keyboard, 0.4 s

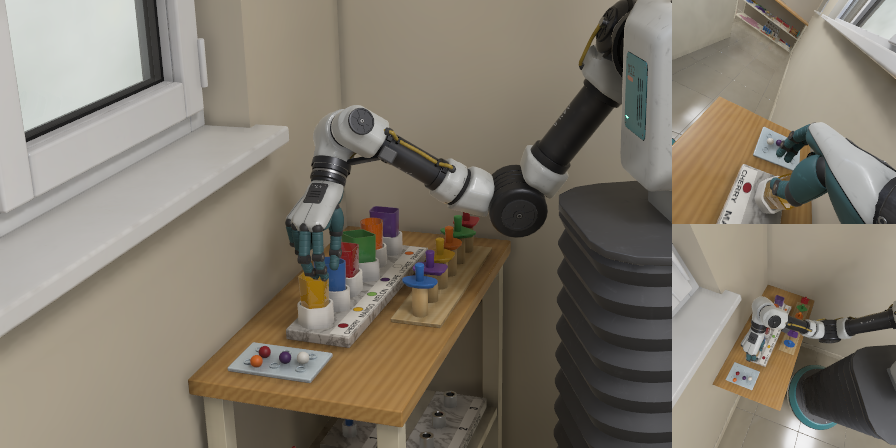R -46 676 1652, 6 100 -4, -52 0 -86, 29, tips 15 25 125, 24 69 126, 6 69 125, -10 42 63, -22 39 59. Base. Camera 809, -2 34 94, 100 5 0

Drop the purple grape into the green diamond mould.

> a51 f24 s64 i1 q5 j3 ring 0 -1 2
